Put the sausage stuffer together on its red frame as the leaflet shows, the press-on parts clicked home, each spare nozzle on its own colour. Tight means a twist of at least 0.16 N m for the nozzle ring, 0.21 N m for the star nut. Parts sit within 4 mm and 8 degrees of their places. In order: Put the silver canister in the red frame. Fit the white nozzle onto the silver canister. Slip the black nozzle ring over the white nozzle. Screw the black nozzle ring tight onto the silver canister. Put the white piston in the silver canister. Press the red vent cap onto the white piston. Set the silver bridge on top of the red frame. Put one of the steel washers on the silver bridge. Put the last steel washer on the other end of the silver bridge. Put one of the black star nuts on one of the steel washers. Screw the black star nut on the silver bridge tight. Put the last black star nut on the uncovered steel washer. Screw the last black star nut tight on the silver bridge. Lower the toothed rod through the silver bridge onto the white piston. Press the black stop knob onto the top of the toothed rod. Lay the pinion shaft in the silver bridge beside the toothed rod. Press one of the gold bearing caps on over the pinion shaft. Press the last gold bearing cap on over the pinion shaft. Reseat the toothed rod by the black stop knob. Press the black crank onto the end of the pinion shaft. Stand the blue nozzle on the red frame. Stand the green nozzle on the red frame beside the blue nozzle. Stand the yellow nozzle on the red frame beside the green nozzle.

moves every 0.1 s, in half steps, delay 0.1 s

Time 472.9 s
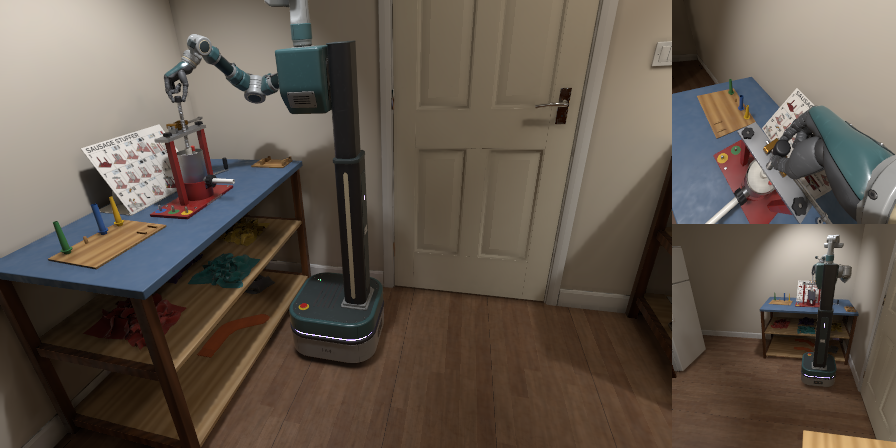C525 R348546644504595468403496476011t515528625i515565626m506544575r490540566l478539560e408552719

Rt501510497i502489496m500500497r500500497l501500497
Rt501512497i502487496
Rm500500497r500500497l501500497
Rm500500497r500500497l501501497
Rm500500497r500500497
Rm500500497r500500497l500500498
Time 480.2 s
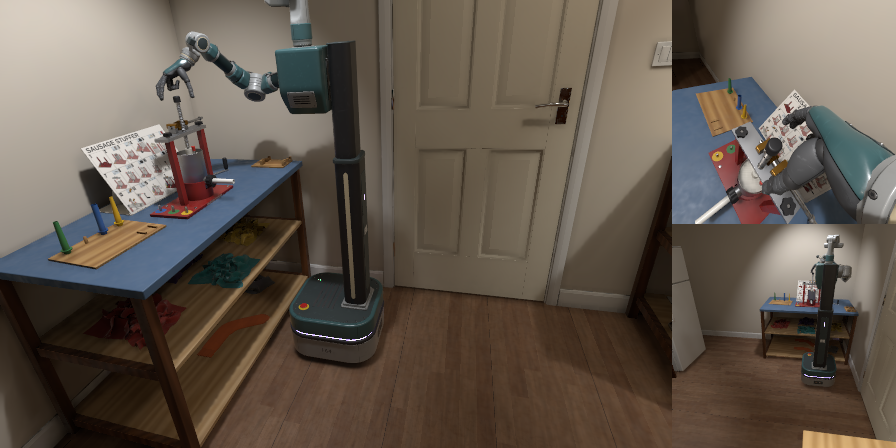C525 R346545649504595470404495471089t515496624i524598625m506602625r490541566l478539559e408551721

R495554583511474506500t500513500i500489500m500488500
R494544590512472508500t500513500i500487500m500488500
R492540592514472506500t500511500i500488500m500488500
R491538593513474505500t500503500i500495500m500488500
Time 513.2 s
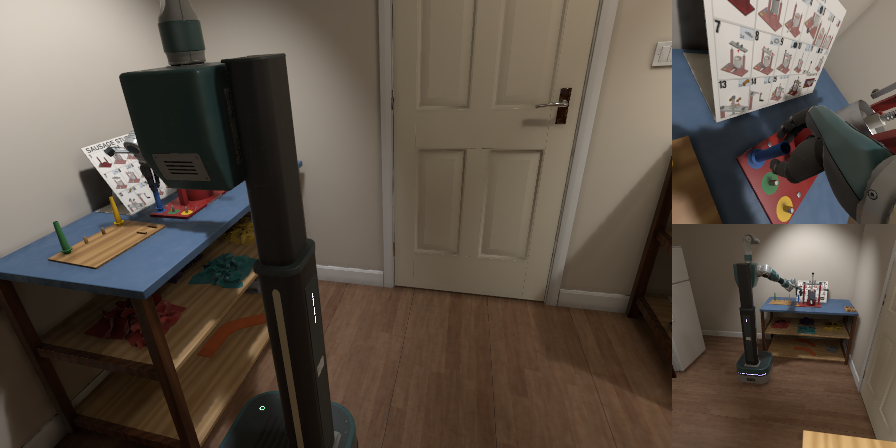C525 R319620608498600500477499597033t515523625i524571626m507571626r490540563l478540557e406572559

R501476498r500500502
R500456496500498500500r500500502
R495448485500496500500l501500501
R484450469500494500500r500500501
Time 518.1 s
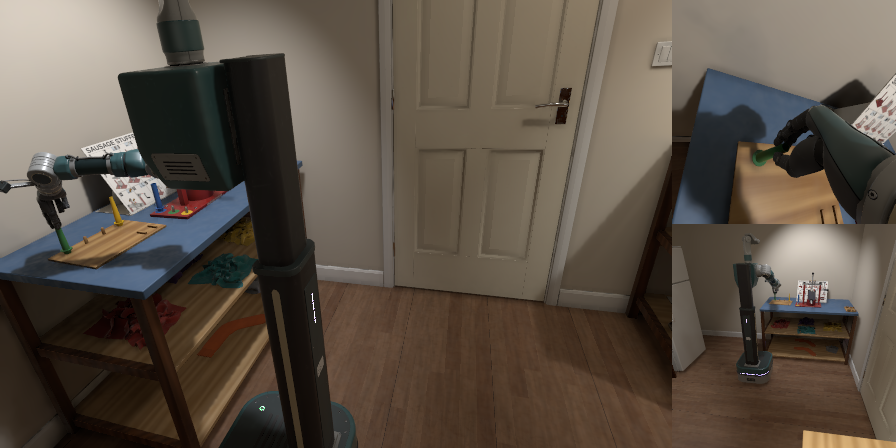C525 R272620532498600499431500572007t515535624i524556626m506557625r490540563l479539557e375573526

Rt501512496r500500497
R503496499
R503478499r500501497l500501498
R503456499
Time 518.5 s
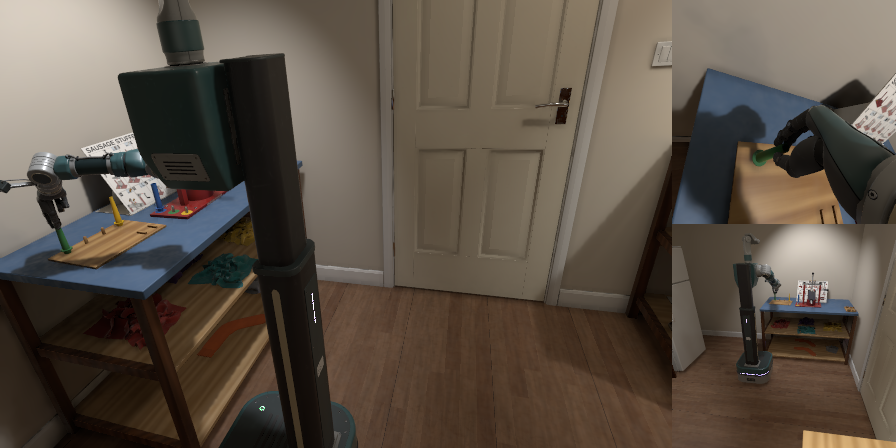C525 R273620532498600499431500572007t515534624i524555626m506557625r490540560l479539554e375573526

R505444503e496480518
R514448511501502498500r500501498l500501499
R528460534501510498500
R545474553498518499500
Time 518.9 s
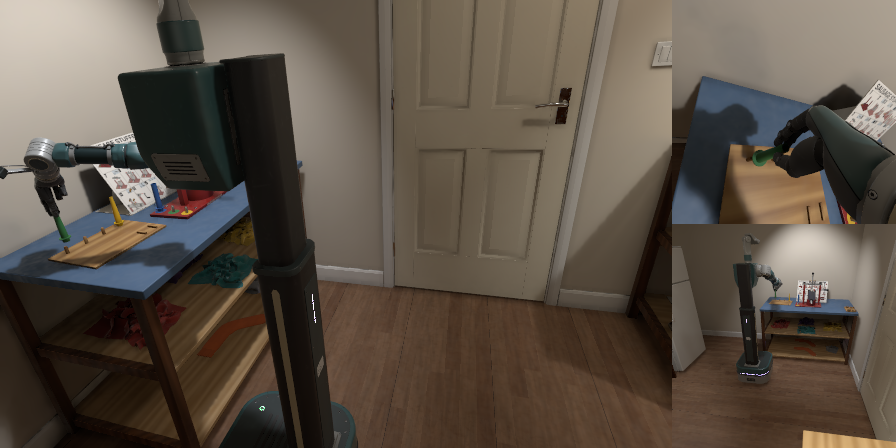C525 R274609534498600499432500573007t515534624i524555626m506557625r490541557l478541552e375571530

R558490569498524499500r499501499l500501499
R565498578501528498500
R568504580501530498500
R570504581501530498500
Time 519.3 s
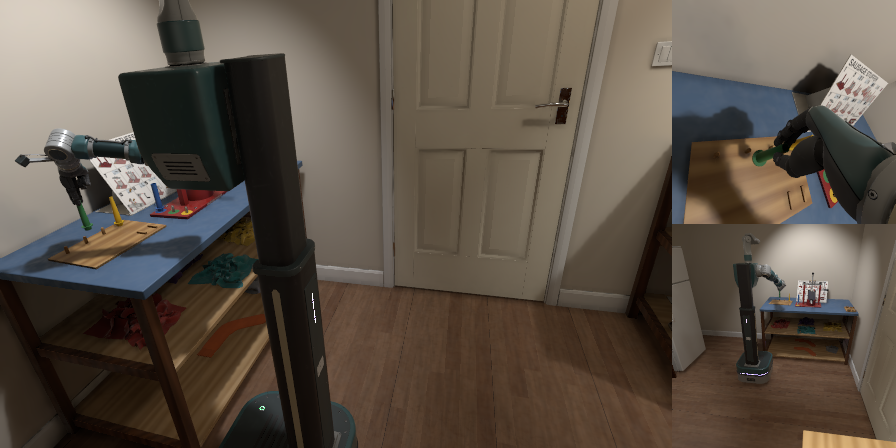C525 R286608550499600499446500584007t515534624i524555626m506557625r490542556l478542551e382573538

R571506579501530498500e545504542
R571506579501530498500
R571504579500530500500
R571504579500532500500
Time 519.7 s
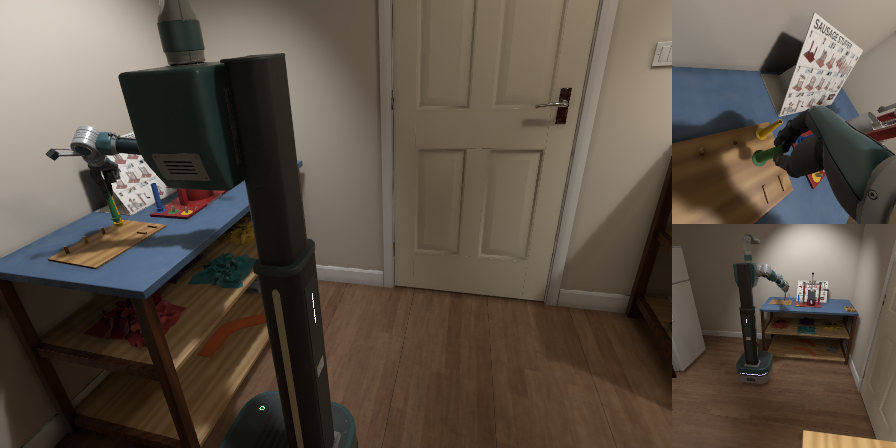C525 R301609567499600499466501594007t515534624i524555626m506557625r490542556l478542551e392575547

R571502579501534498500
R572500577501536498500
R572500577500540500500
R570500576500542500500
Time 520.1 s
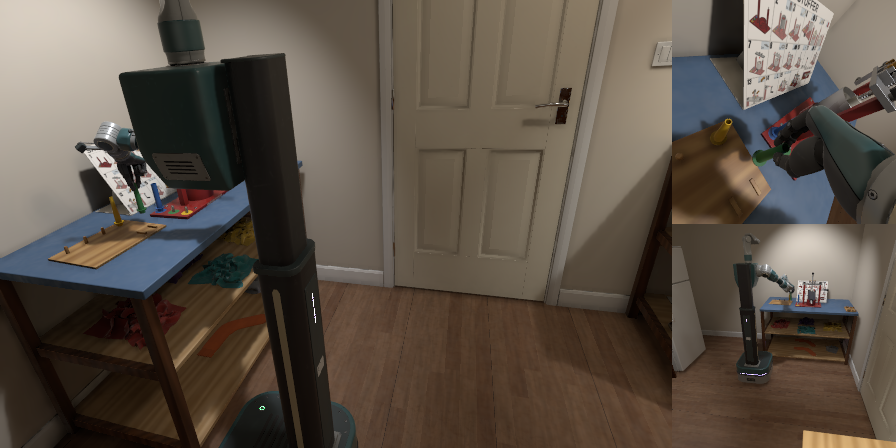C525 R316610585499600499491501600007t515534624i524555626m506557625r490542556l478542551e401576553

R568500573500542500500e524488522
R565498566500540500500
R552498553500532500500
R537498535501522498500
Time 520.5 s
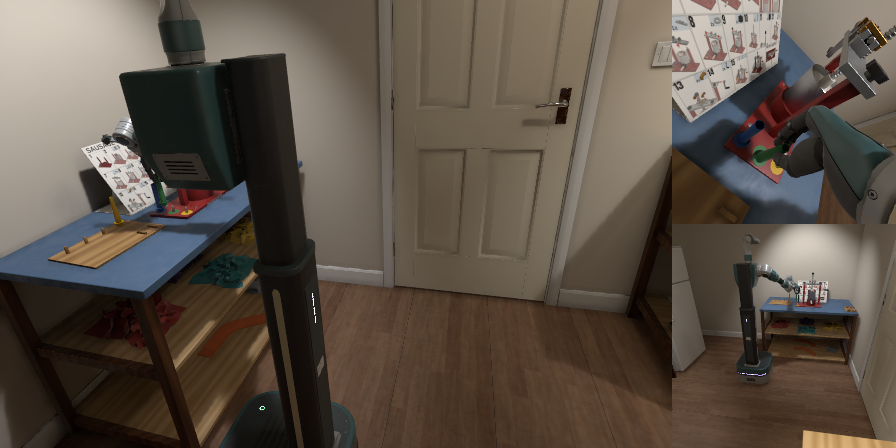C525 R330610600498600498521502598007t515534624i524555626m506557625r490542556l478542551e407574558

R520498517503512499500
hold
hold
R502498497500500500500
hold
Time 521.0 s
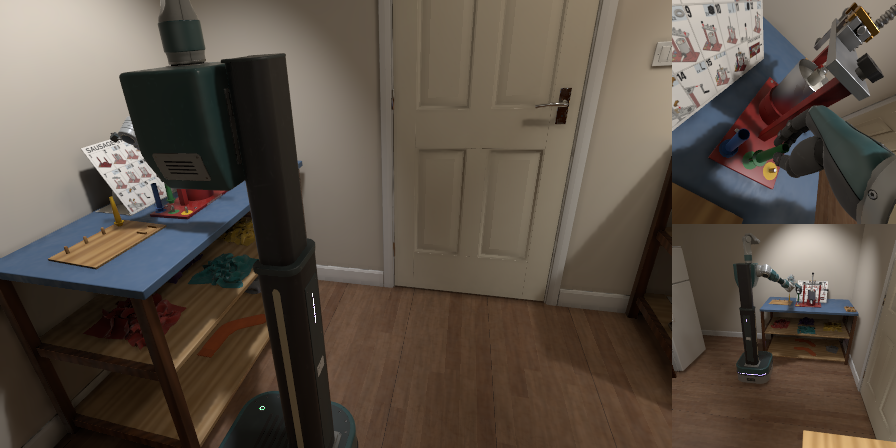C525 R333610604498600499528501596007t515534624i524555626m506557625r490542556l478542551e408573559

R499502497502500501500
R498506496504500500500
R499508494
R500508496
R501510498
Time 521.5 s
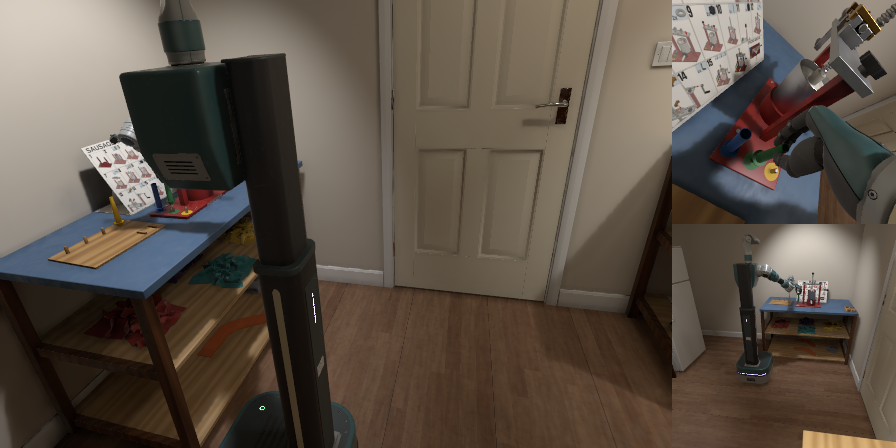C525 R333612604498600501529500596007t515534624i524555626m506557625r490542556l478542551e408574558

R501510498
R502508497
R502508497
R502508497
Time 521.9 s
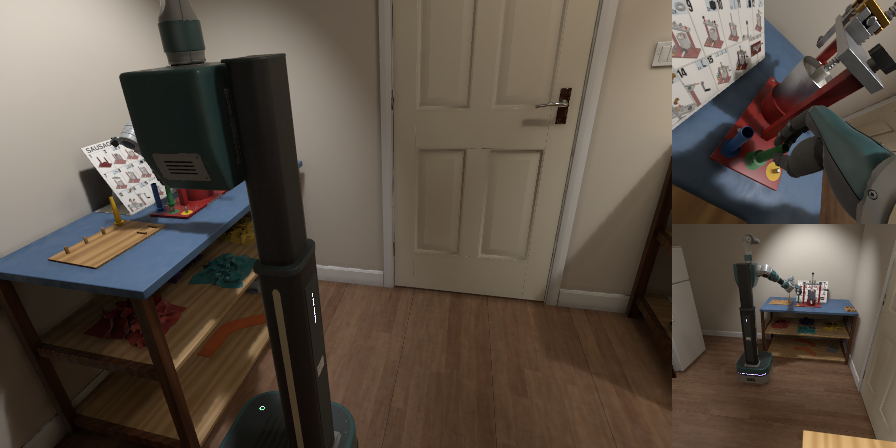C525 R333614604498600501529500596007t515534624i524555626m506557625r490542556l478542551e408575558

R501508498
R499508497
R500510496
R502510497
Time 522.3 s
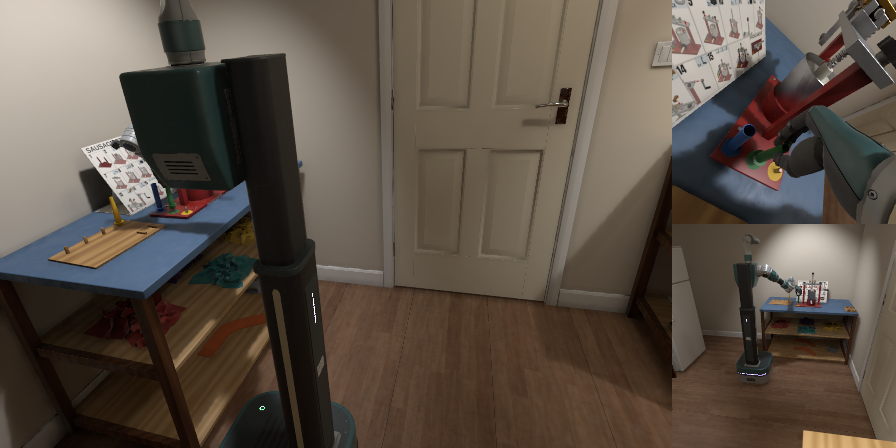C525 R333616604498600501529500596007t515534624i524555626m506557625r490542556l478542551e408575557

R503508499
R503508499
R502508497
R502508497
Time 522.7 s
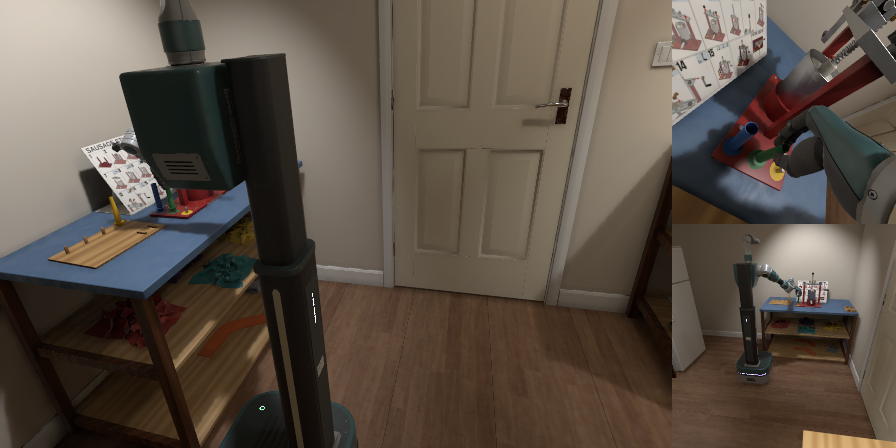C525 R333619604498600501529500596007t515534624i524555626m506557625r490542556l478542551e408576557

R501508498
hold
R501498498
Rt500513496m500494498r500501500
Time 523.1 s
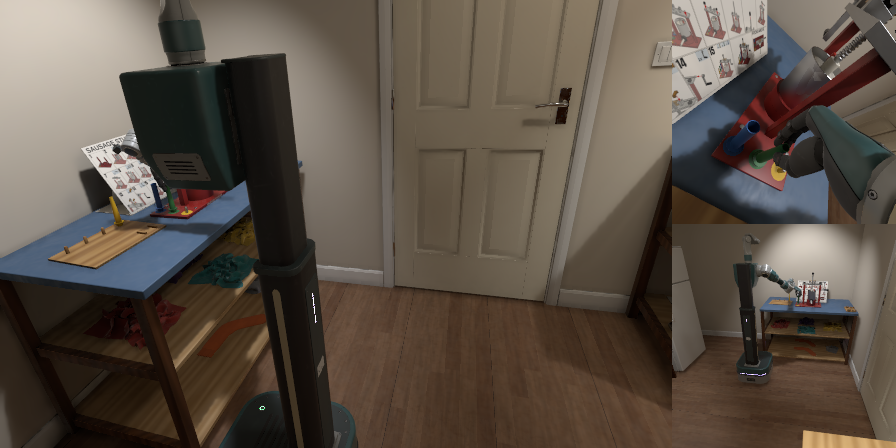C525 R333620604498600501529500596007t515534624i523555626m506557625r490542556l478542551e408577556

hold
hold
hold
hold
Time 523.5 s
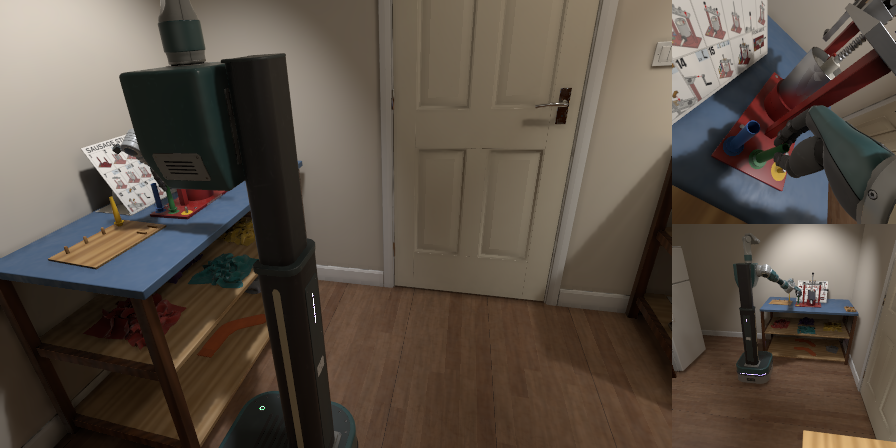C525 R333620604498600501529500596007t514534624i523555626m507557626r490543556l478542551e408576556

Rt501512497i499493498
R502500497t501506499i500497499m500497499
Rt500500499i500501500m500501500
Rt500499500
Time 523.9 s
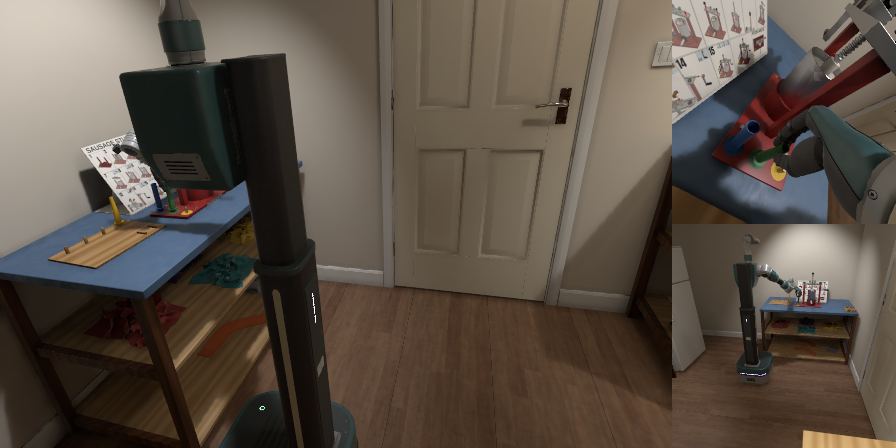C525 R333620604498600501529500596008t514533624i524555626m507558626r490543556l478542551e408576556

Rt500499500i499502500m500502500
Rt500498500i499502500m500502500
R502498497t500497500i500504500m500504500
Rt501492500i500511500m500508500r500500503l500500502
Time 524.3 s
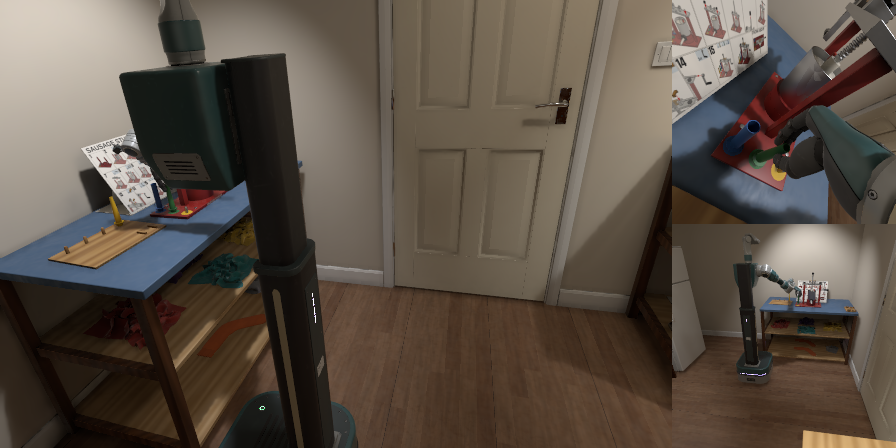C525 R333620604498600501529500596013t514531624i523558626m507560626r490543556l478542551e408577556

Rt501494500i500509500r500499504l500499504
Rt501498500r500496505
Rr500498505l501498505
Rr500500504
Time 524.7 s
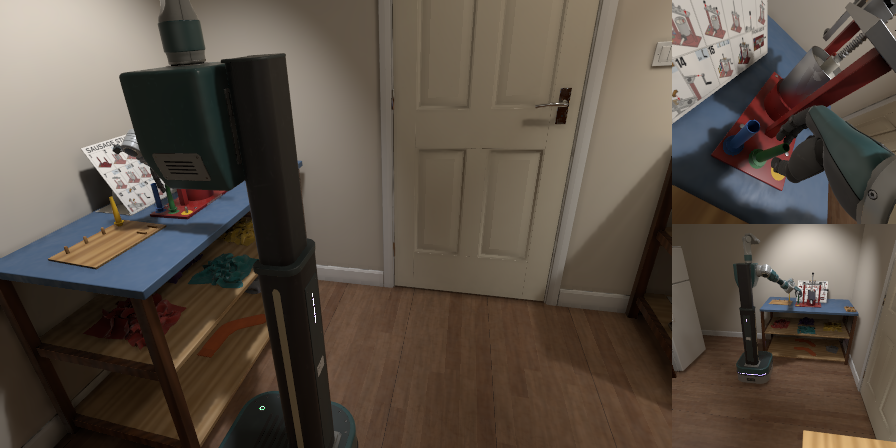C525 R333620604498600501529500596027t515526624i523567626m507568626r490540561l478541555e408577556

Rr500501503l500500502
R501484498r500500502l500500502
R501466498r500500502
R494456494501494503500t500499500i500501500
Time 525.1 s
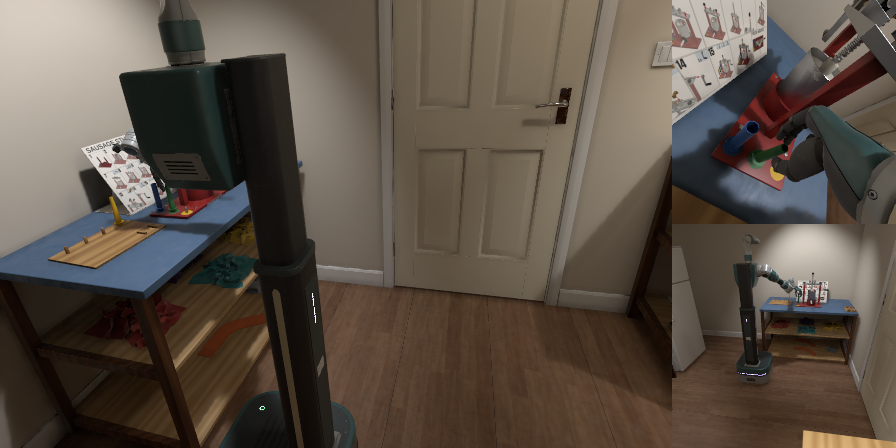C525 R333618604498600501529500596026t515526624i523567626m507568626r490541565l478540558e408576557

R484458488501486503500r500500501
R464468478501476503500
R443482467500468504500
R426492456501466503500
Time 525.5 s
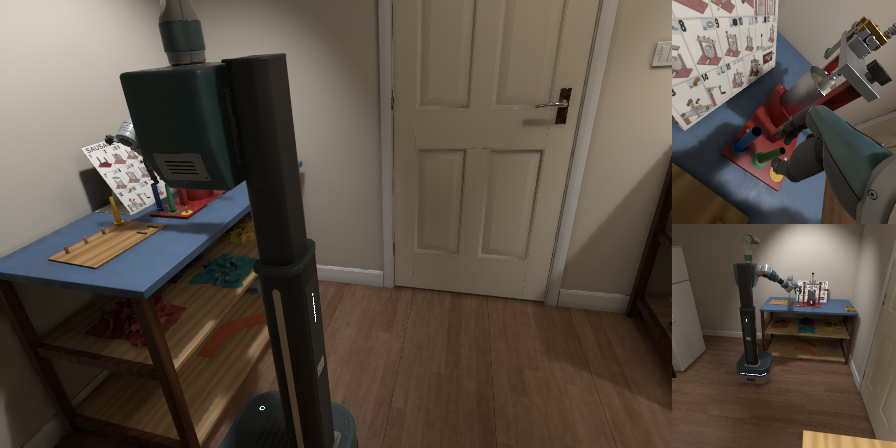C525 R327611601496600501516500599027t515526624i523568626m507568626r490541566l478540559e407574558

R418496454502466501500
R413496451500468500500
R412496448498472499500
R417494448498476499500
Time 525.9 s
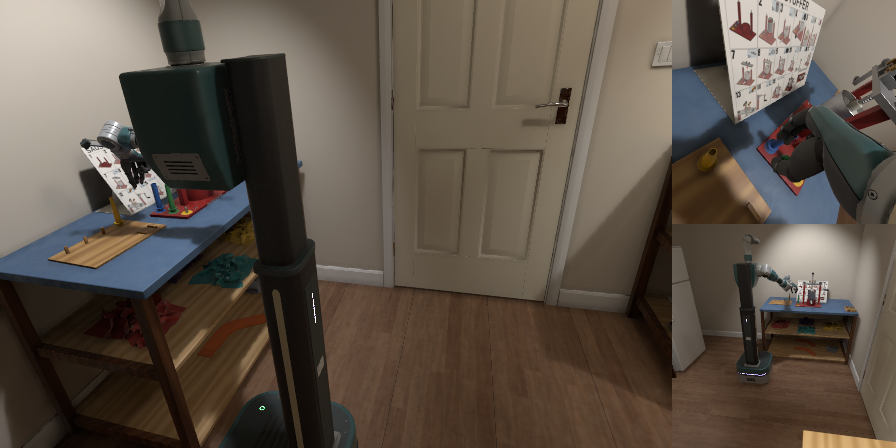C525 R309610592496600500492500600028t515526624i523568626m507568626r490541566l478540559e398573553

R423494453499480497500
R437496461499484497500
R451496470501488498500
R472496480
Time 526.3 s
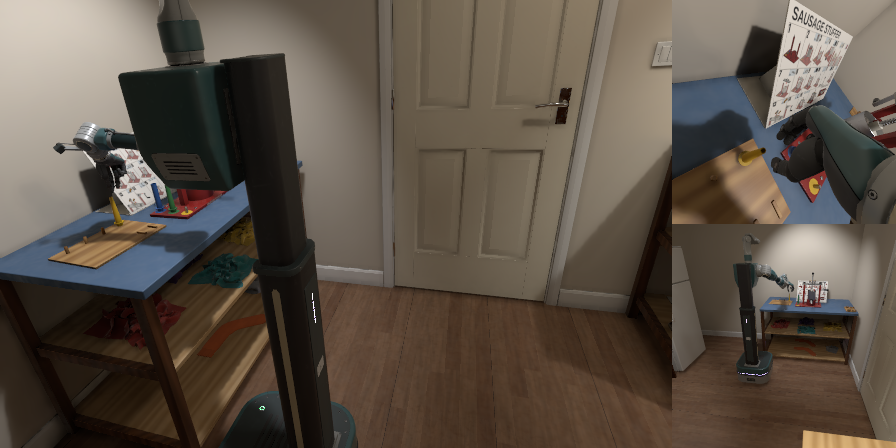C525 R294610583498600498478501598028t515526624i523568626m507568626r490541566l478540559e385568545

hold
hold
hold
hold
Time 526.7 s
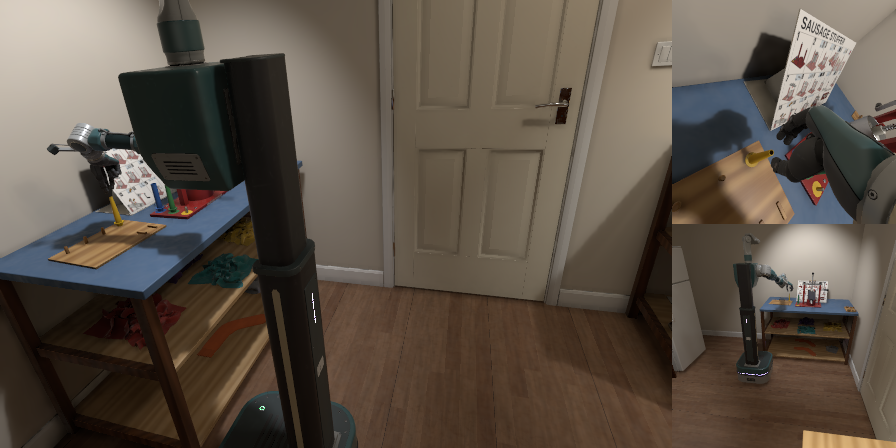C525 R291609581498600499477501597028t515526624i523568626m507568626r490541566l478540559e381567543

R501512498
R501528498
R502540497
R502540497500498500500
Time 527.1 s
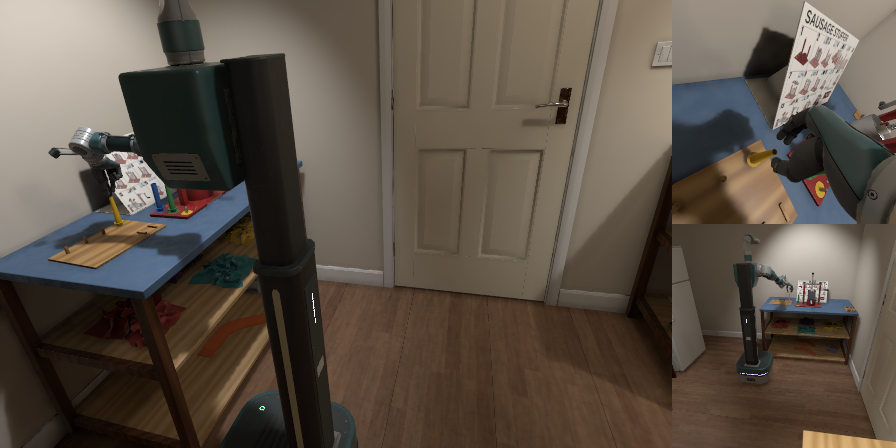C525 R291613581498600499477501597028t515526624i523568626m507568626r490541566l478540559e381568542

R502534497
R502524497500500500500
R502512497
hold
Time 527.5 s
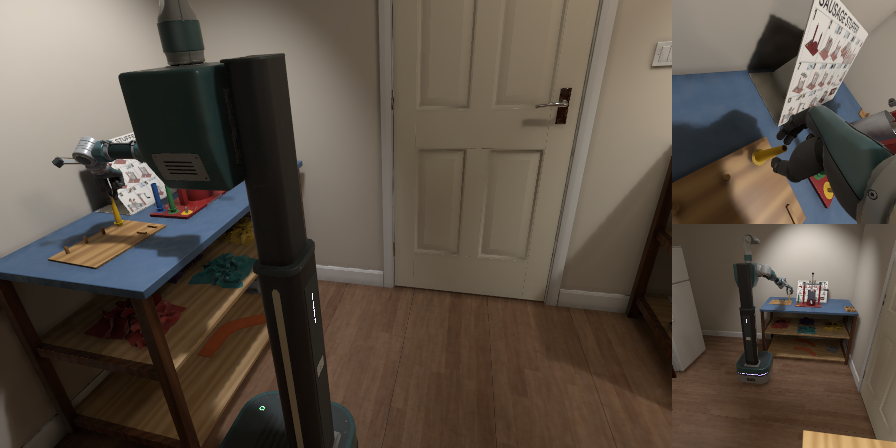C525 R291620581499600498477501597028t515526624i523568626m507568626r490541566l478540559e381569540

hold
Rt500503500i500496500m500496500
Rt500505500i500494500m500494500
Ri500494499m500494499
Rt500504500i500494499m500494499
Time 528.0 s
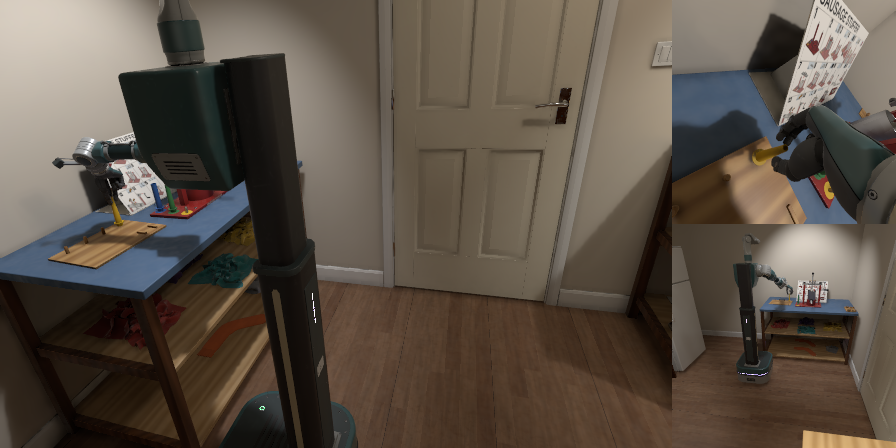C525 R291621581499600498477501597022t515528624i523565626m507565626r490541566l478540559e381569540

Rt500504500i500495500m500494500
Rt500504500
Rt500504500i500496500m500495500
Rt500505500i500495500m500494500
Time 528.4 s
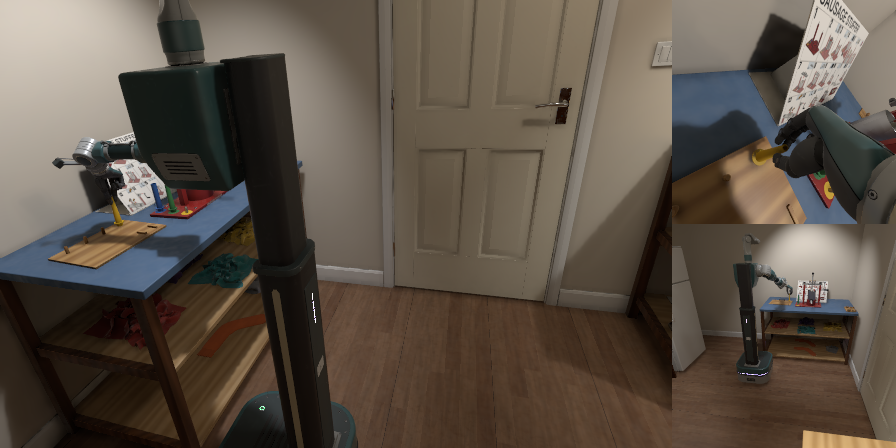C525 R291621581499600498477501597010t515533624i523559626m507557626r490541566l478540559e381569540

Rt500500499i500495500m500499500
Ri500494500
Rt500507498i500498499m499496498
Rt501512497i499498498m499494497r500500497l501500498
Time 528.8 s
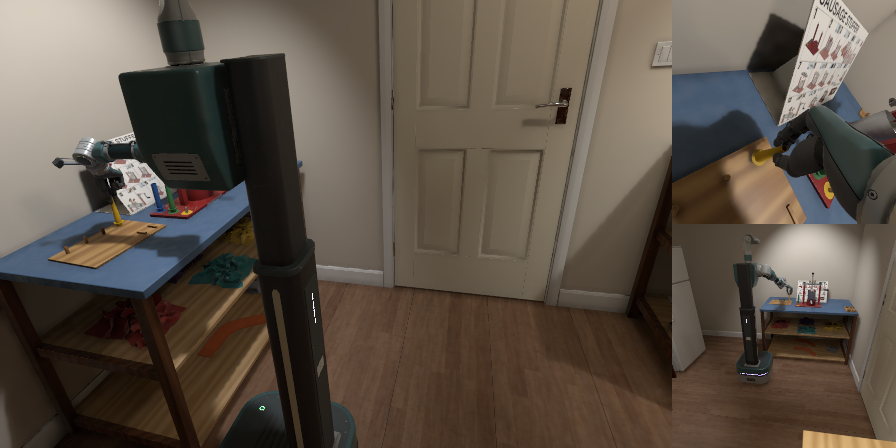C525 R291621581499600499477501597007t515532624i524554626m507556626r490541566l478540559e381569540

Rm499495498
Rt501511497i499496498m500495498r500500497l501501497
Rt501509498r500500497
Rl500500498
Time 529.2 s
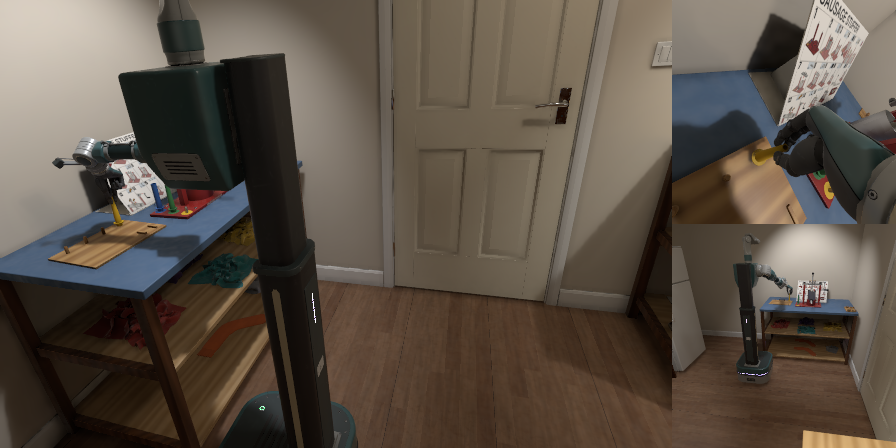C525 R291621581499600499477501597004t515536624i524556625m506554626r490541563l479540557e381569540

Rr500500497l500500498
hold
Rr500501497l500501498
R502486497
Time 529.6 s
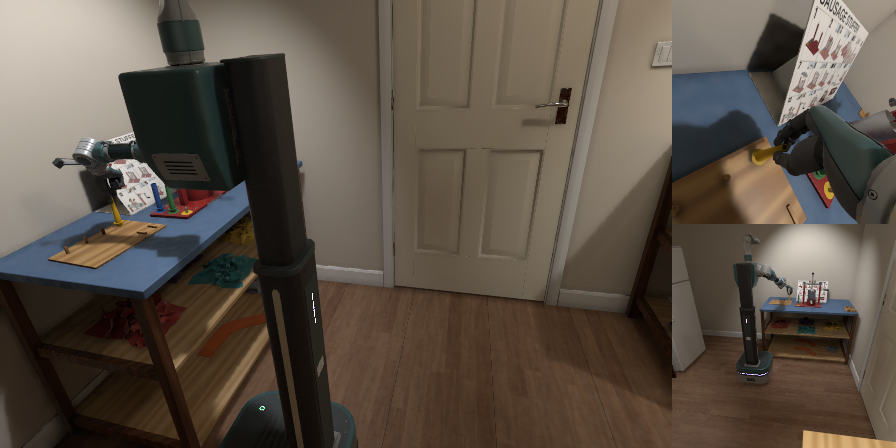C525 R291621581499600499477501597004t516536624i524556625m507554626r490541560l479540554e381569540

R502466497e500486512
R507452500r500501498l500501498
R514450500
R535460500
